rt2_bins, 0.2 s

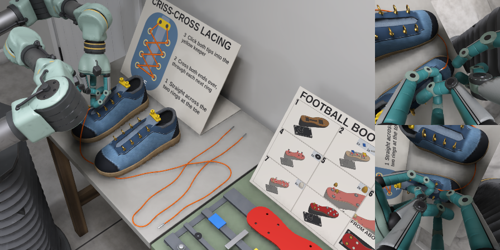R 421 72 145, 47 3 -88, -87 -16 -47, 18, tips 0 24 114, 12 7 147, -11 7 146. L 454 80 118, -19 -41 -89, -84 -41 36, 10, tips 0 -28 101, 5 -2 144, -5 -2 144. Base. Camera 461 -954 1000, 18 69 -70, 97 -26 0

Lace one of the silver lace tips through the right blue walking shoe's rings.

0 130 127 126 133 131 136 223 128 128 128 128 128 128 128 128 128 128 128 128 128 128 128 227 128 128 128 128 128 128 128 128 128 128 128 128
